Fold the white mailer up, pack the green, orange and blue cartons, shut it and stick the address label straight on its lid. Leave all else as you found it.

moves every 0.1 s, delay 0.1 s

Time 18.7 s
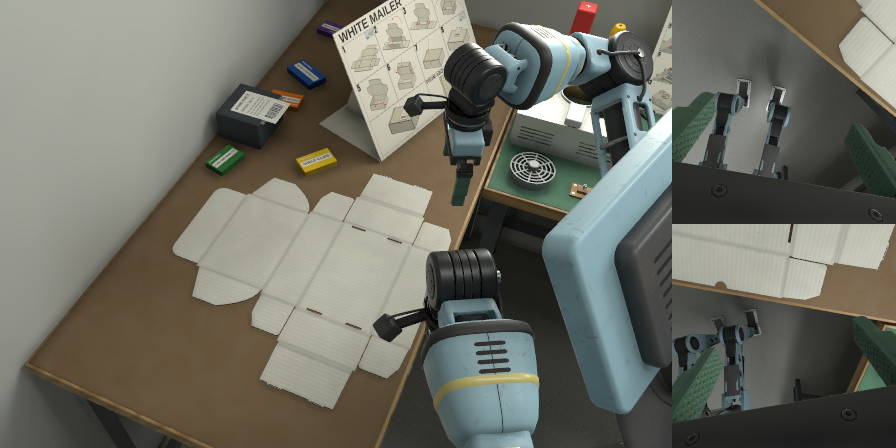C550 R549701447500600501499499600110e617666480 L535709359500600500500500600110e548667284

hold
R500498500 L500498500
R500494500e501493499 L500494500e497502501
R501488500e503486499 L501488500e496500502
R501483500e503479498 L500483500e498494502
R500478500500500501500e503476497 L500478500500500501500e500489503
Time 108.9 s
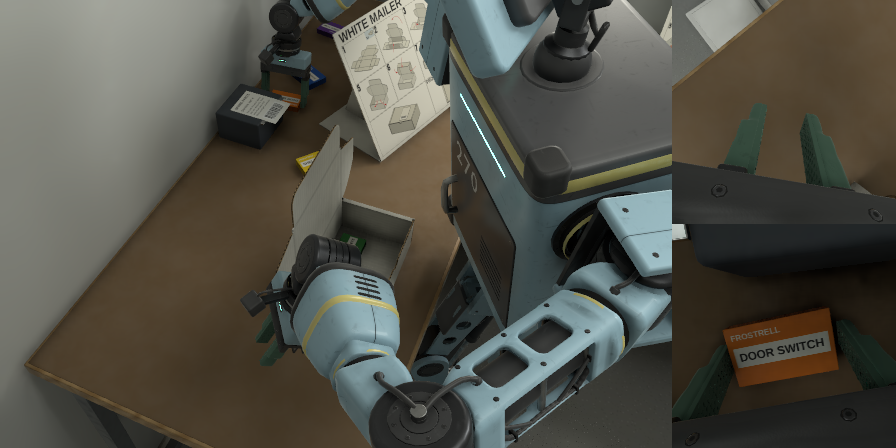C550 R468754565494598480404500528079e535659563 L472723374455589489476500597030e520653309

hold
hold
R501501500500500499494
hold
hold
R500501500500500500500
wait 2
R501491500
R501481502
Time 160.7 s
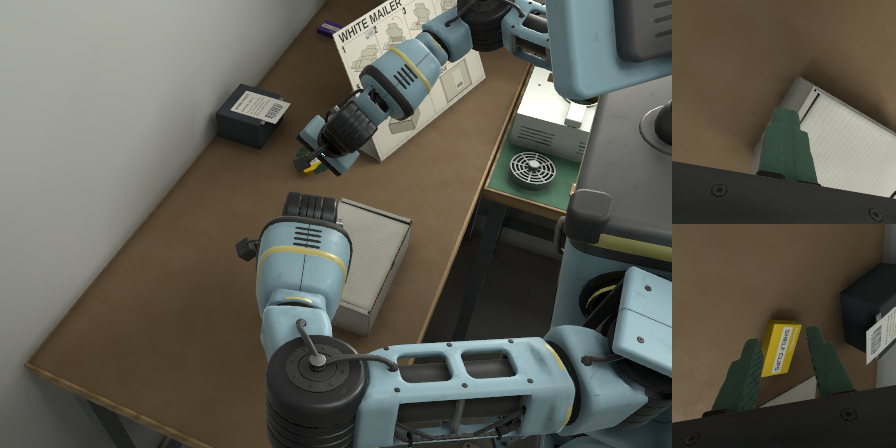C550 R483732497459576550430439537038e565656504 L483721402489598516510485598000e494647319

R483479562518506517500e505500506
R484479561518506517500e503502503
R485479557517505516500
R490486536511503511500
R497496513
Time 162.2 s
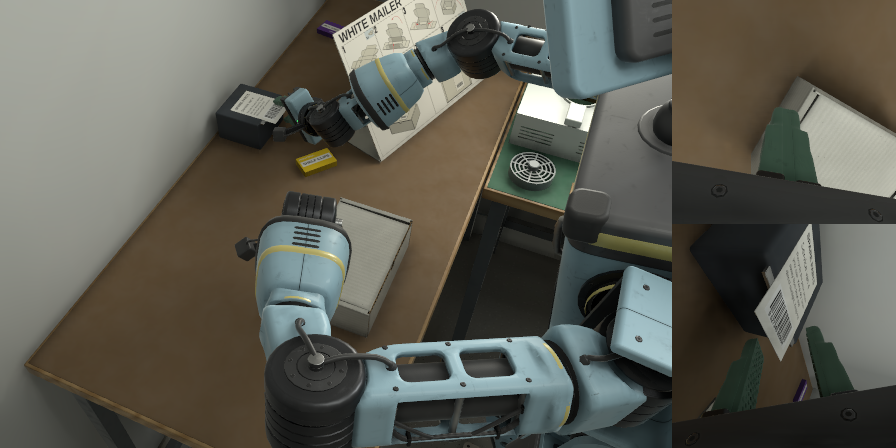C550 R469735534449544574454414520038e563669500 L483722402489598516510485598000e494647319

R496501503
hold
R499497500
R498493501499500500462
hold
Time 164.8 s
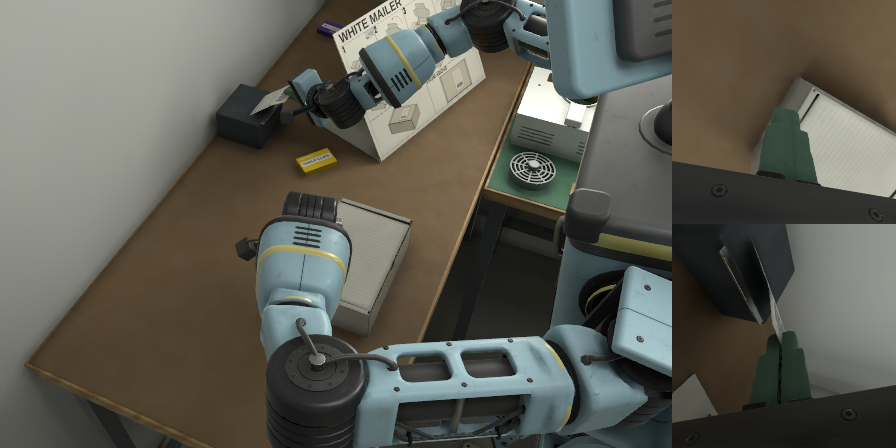C550 R474721532448544573454414520000e568658507 L483721402488598516510485598000e494647319

hold
R500499497
R502498478501500501500
R503498456502500503500
R504498445502500503500
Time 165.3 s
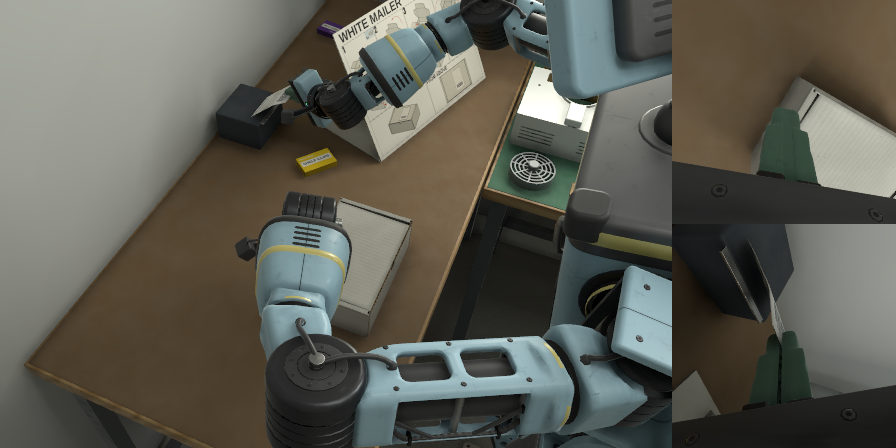C550 R475721526448543573455413519000e566658505 L483721402489598516510485598000e494647319

R504497446501500503500e485499485
R503497447501500503500e483499482
R503497446502501503500e482503478
R504498446502501503500e482506476
R504497446502500503500e483505474
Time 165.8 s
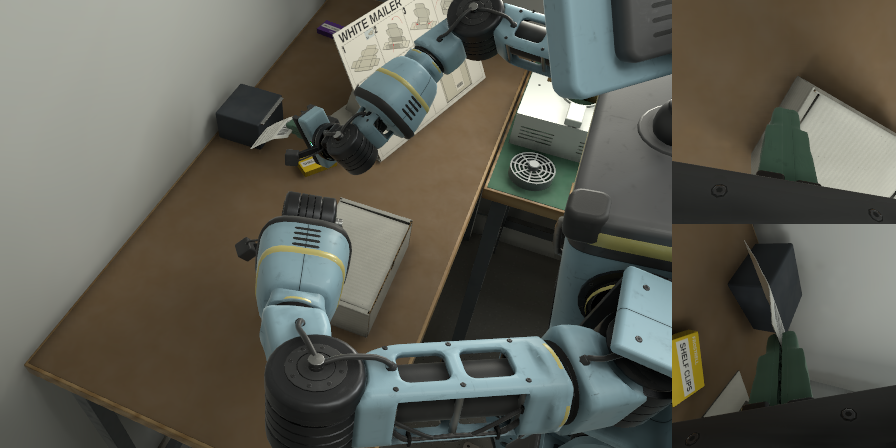C550 R477719496446538575460410517000e558659495 L483722402489598516510485598000e494647319

R504498446501500503500e483507472
R504498450501500503500e484507472
R503500469
R501500489
hold
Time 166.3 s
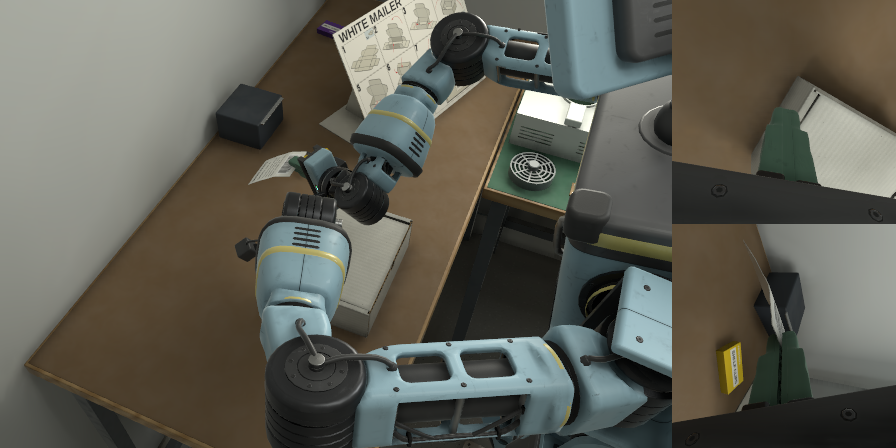C550 R479718474444534575464408515000e552662485 L483722402489598516510485598000e494647319

hold
R499500501
hold
B496499501
B484495503
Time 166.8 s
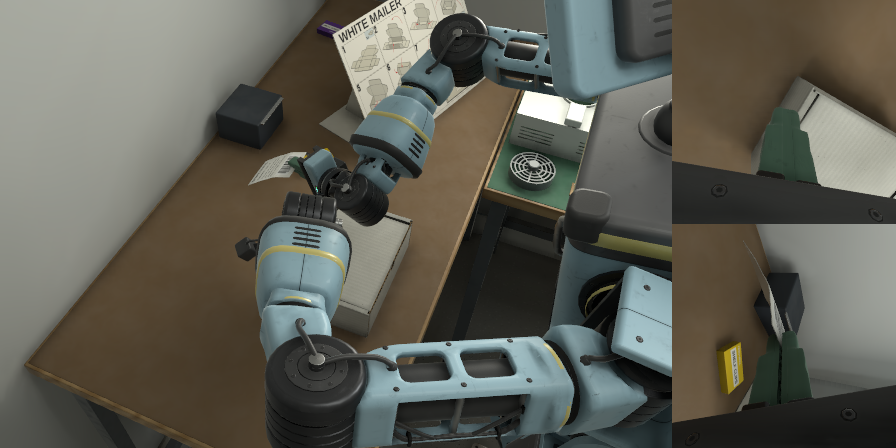C550 R479718474444534575464408515000e552662484 L483722402489598516510485598000e494647318

R502499500 B469490505
B458487506
B454486507
B460488506
B473492504
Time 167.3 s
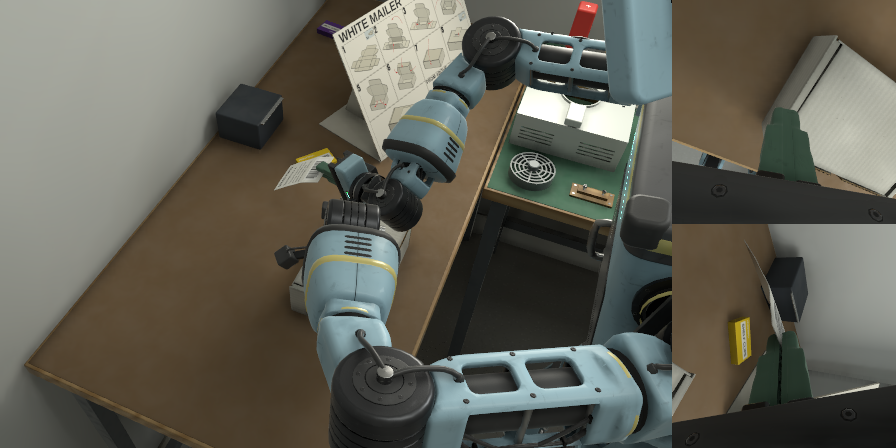C550 R495718470442534574464408515000e567662482 L501721398488598516508485599000e512647315

hold
hold
hold
hold
hold
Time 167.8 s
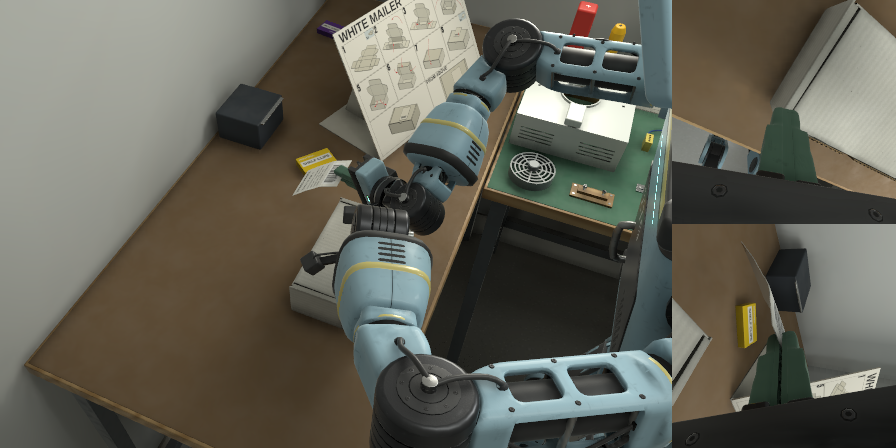C550 R500719468442534574464408514000e573662481 L506722397488598516507485599000e519647313

hold
hold
hold
hold
hold
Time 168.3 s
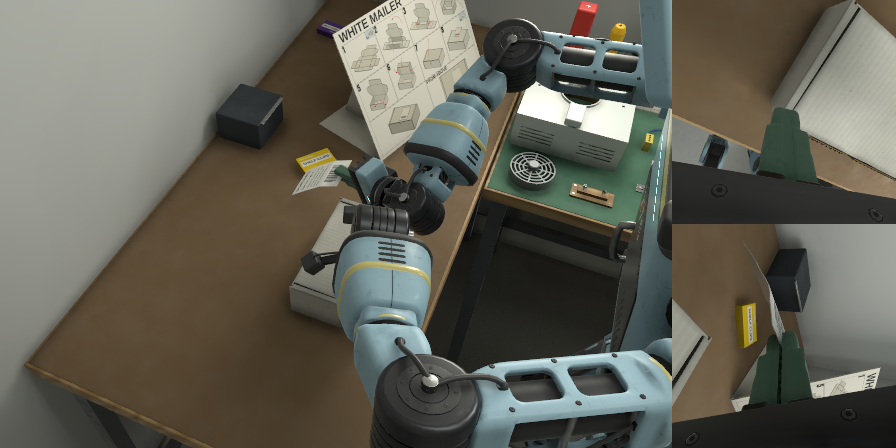C550 R500718468442534574464408514000e573662481 L507722397488598516507485599000e519647313

R523498485501500502500 L492499516497506498500
R542497469502500504500 L482499533493512497500
R541499456502500506500e493510481 L479499541492515496500
R528501448502501506500e485507462 L479498540492515496500
R516503441503501505500e479496442 L479498537492515496500
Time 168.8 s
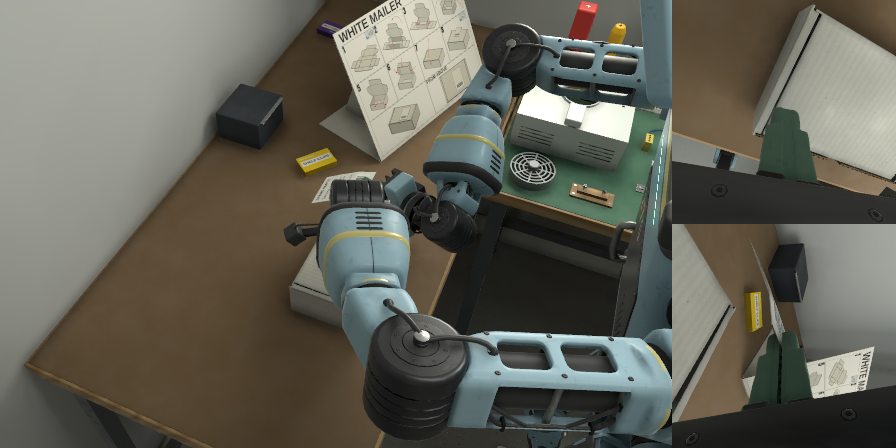C550 R515718454440529574470405513000e570664473 L500721410495600508524493597000e518649335

R506505441503501505500e481489433 L481499534493514497500
R502502460e490491451 L487497523496509498500
R501501485500500501500e498496481 L495499509
hold
hold
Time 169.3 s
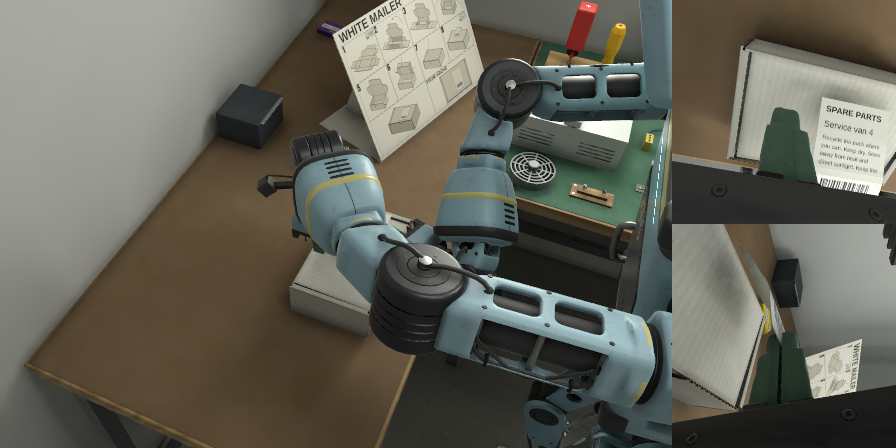C550 R517719434438523575476403510000e566661454 L493720422501600500539499592000e521651351

R500500500
hold
L500499500
R499500500 L500499500
L500499500
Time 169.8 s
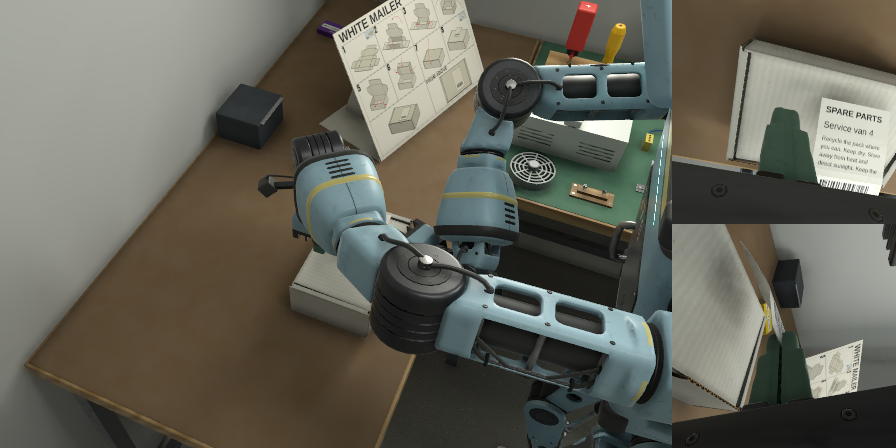C550 R517719434438524575476404510000e566661454 L493720422500600500539500592000e521651351

hold
hold
R502516499 L507504516
R504532499 L514508532
R505533499 L518512540499501500500
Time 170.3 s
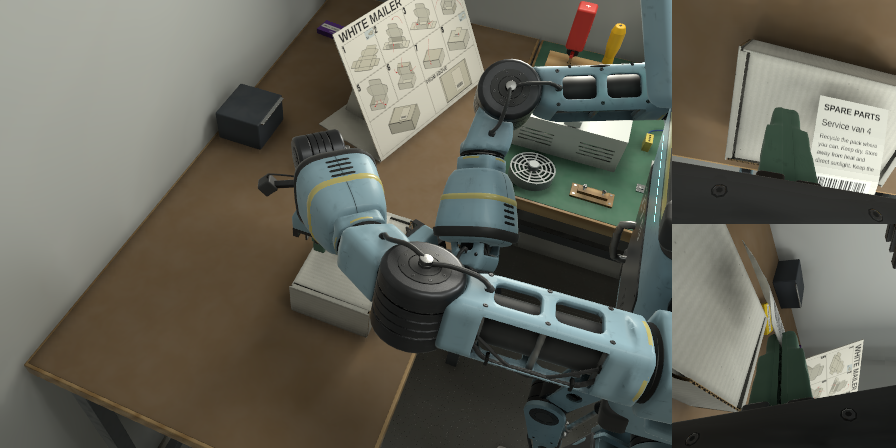C550 R518724434439524575475404510000e566666452 L495721426501600500539499592000e523653358

R504522499 L516513537
R502511498500500500500 L511524524
R501504499 L505535510
L500531502
R500500500500500500514 L499520500
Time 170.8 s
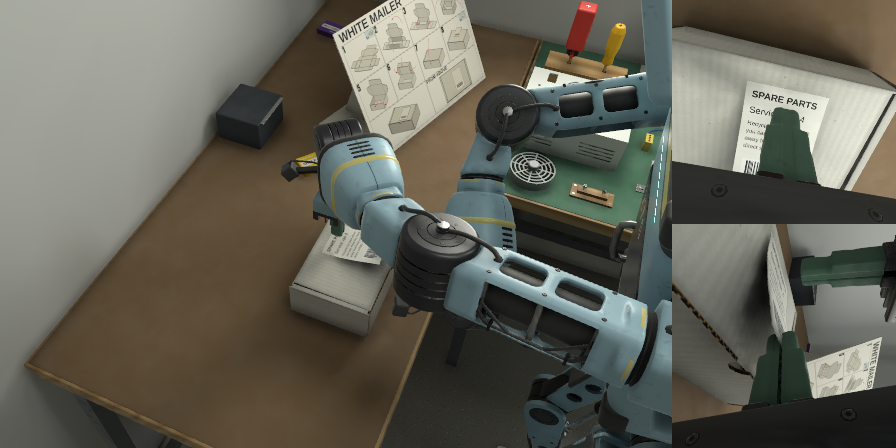C550 R519732433439523575476404510000e567671451 L501734439501600499539500592000e530662370

hold
L500504500
R500501500
R502500501
R512499504e498493503
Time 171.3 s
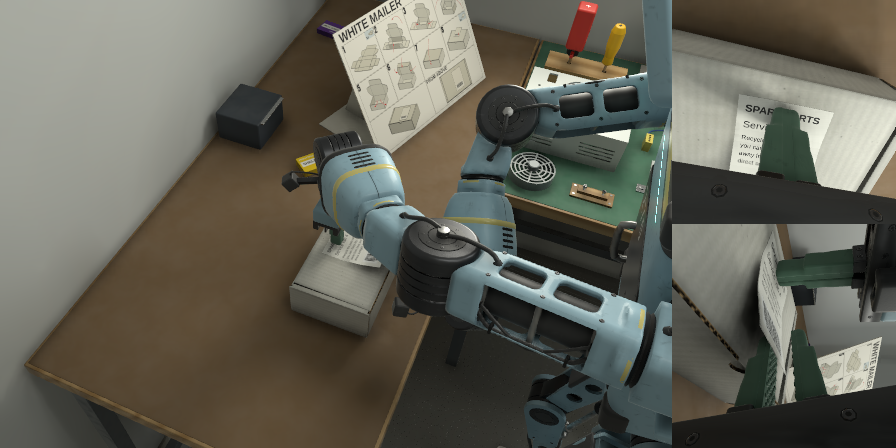C550 R519732433439523575476403510014e567671451 L500736439500600500539500592000e530663371

R525495510e496479501 L500502500
R536485522e495460504 L500495500
R542475534e496448509 L503488499
R545470541e500448512 L516491494
R544470539501501500540e503455512 L528501488
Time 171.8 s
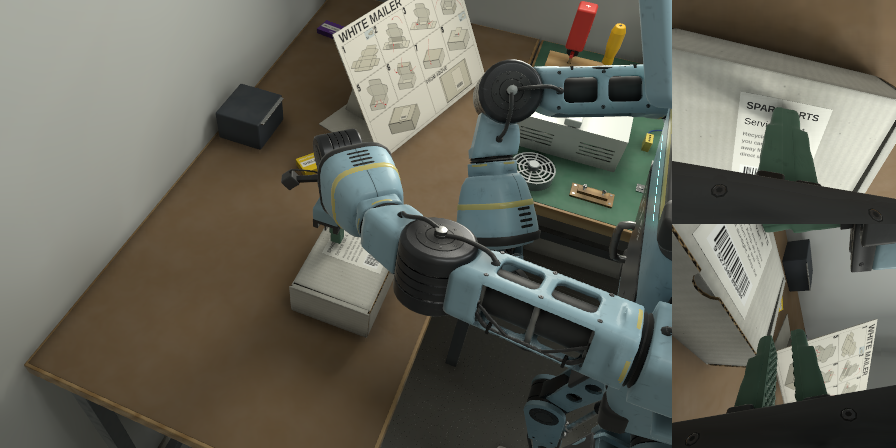C550 R536725444438524575476404510014e565651455 L501733439500600500539500592000e528660367

R528476524501501500540e504468508 L522509489
R510483509500501500539e503482504 L508512495
Re502492501 L501509500
R499498500 L499502501
L500495500
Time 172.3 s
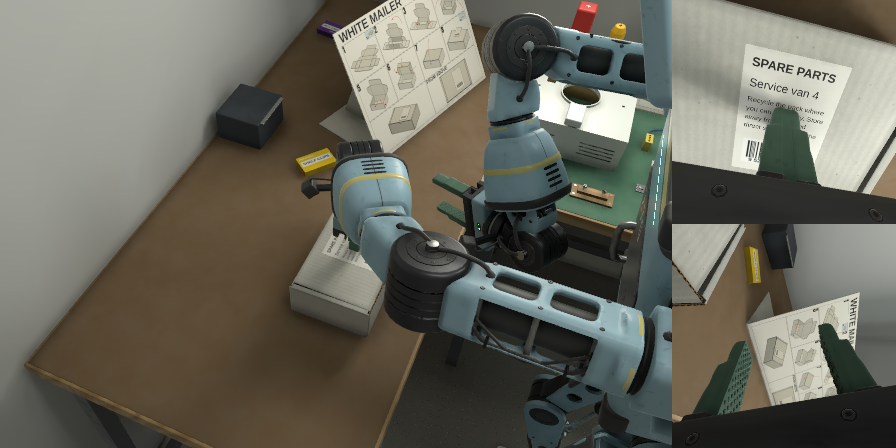C550 R545715452438524575476404510060e567641457 L509737435500600500539500592000e526660363

L502488499
R500499500 L515491493
L528501488
L522510490
L507512496
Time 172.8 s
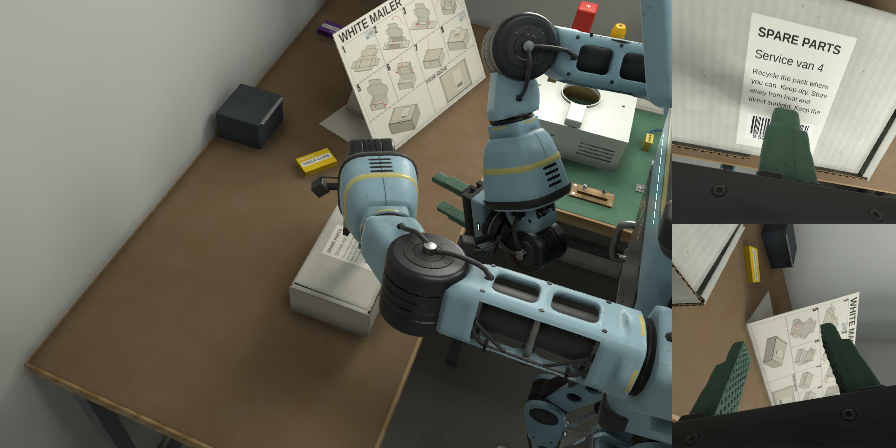C550 R545715452439523575476404510060e567642457 L516735432500600500540500592000e524658359

L501509500
hold
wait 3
R499501501
hold
hold
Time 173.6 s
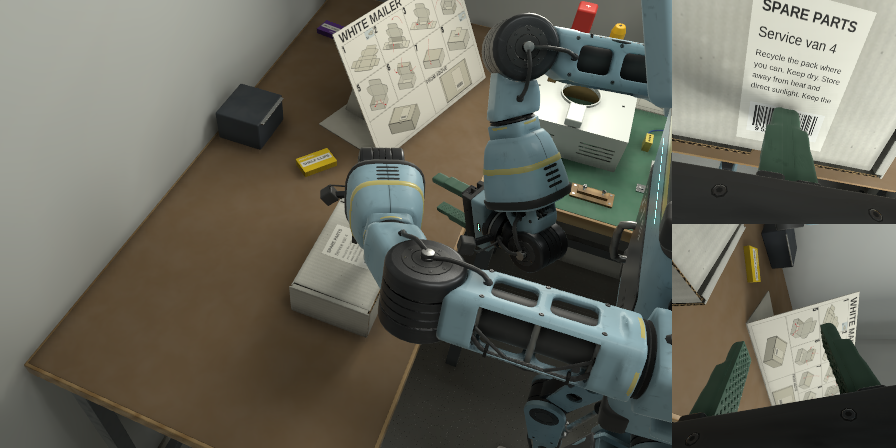C550 R545716453439523575476404510060e567642457 L517737432500600500539500592000e524659359

hold
L500484501
L499466499500500500540
L492462489501500500540e494474485
L487472478500500500540
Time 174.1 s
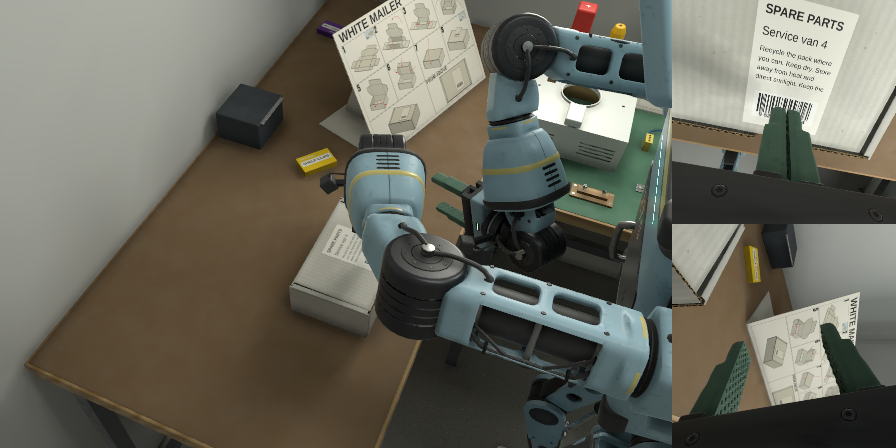C550 R545715453439523575476404510060e567642457 L516728432500600500539500592008e523655357

L483477472500500500540
L482477472500500499540
L482477473500500499536
L484479475
L490487484
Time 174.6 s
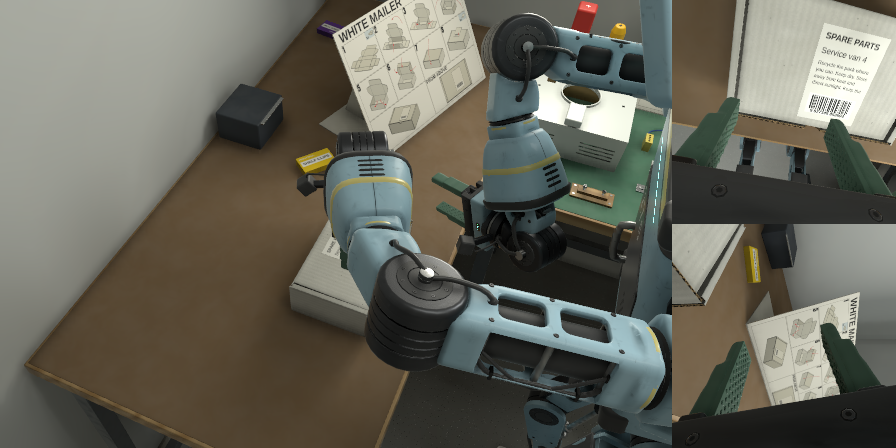C550 R545715453438523575476404510060e567642457 L507714416500600500539500592080e519644340

L497496494
hold
R500500501
hold
hold
L500501500
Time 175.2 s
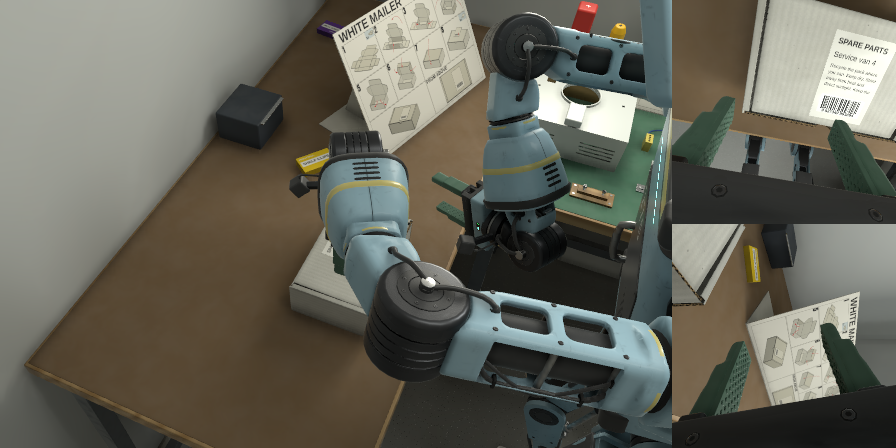C550 R545715453439523575476404510060e567642457 L506713414500600500539500592080e519644339

L500501501
hold
R500500499
hold
hold
hold
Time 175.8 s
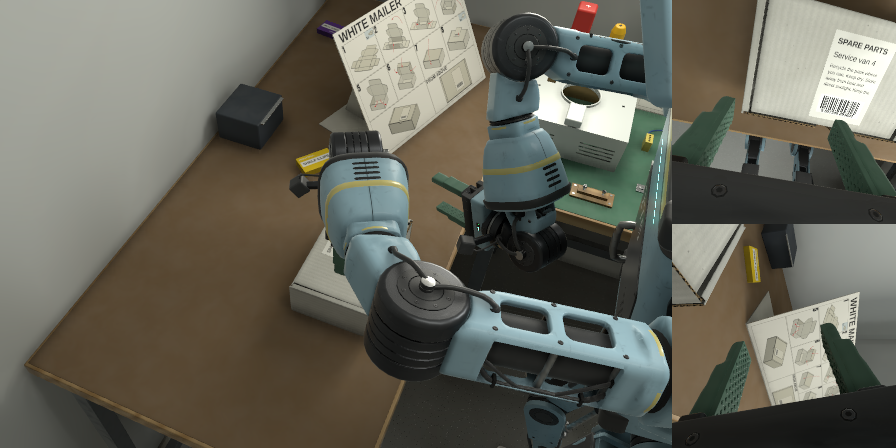C550 R545715453439523575476404510060e567642457 L506713414500600500539500592080e519644339

hold
hold
hold
hold
hold
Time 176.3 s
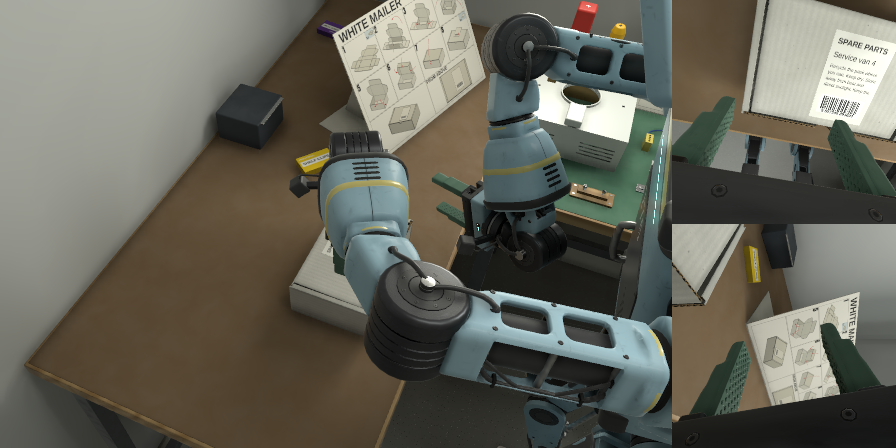C550 R545715453439523575476404510060e567642457 L506713414500600500539500592080e519644339

hold
hold
hold
hold
hold
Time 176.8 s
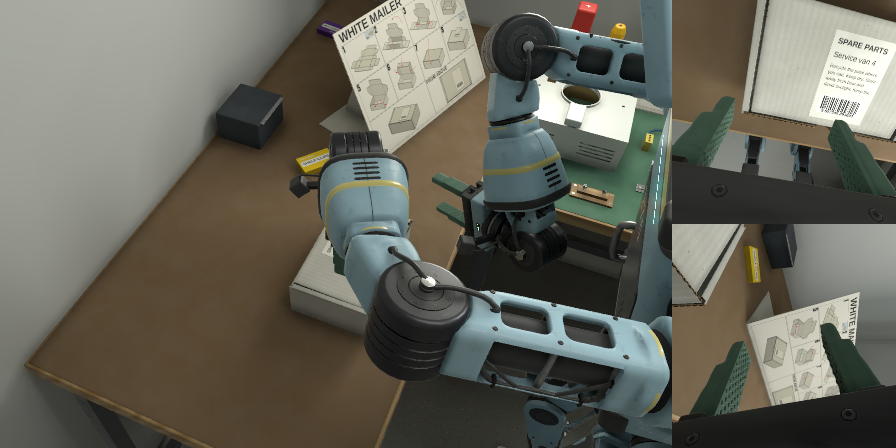C550 R545715453439523575476404510060e567642457 L506713414500600500539500592080e519644339

done
